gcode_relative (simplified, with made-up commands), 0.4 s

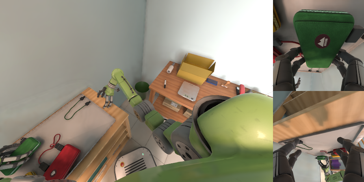R 555 78 85, -16 63 -76, -97 -24 0, 103, tips 18 -60 146, 18 59 146, -18 59 146, -18 -59 146. L 392 571 69, 36 -34 -87, 70 72 0, 84, tips 19 53 148, 18 -47 147, -18 -46 147, -18 49 147. Base. Head -22 52. Camera 104 -25 704, 57 -23 -79, -37 -93 0

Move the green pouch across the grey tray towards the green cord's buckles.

T1 G91 G1 X1.7 Y-1.6 Z0.0 A0.0 B0.0 C0.0 S103.0
T2 G91 G1 X63.7 Y-71.3 Z-0.2 A0.0 B0.2 C10.4 S68.5
